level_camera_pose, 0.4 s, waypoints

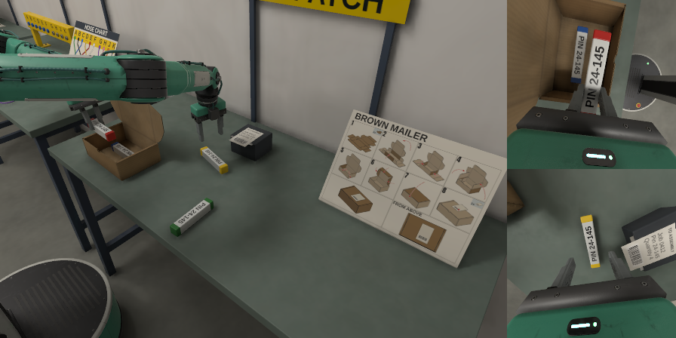R -155 634 1071, 0 100 1, 82 -1 58, 66. L -580 631 1137, 25 94 -24, -68 -1 -73, 29. Base. Camera 758, -1 59 81, 100 1 0
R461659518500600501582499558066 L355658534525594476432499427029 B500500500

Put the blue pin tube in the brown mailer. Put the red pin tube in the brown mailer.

R461671517500600501582499558066 L363672526526594476433500426021
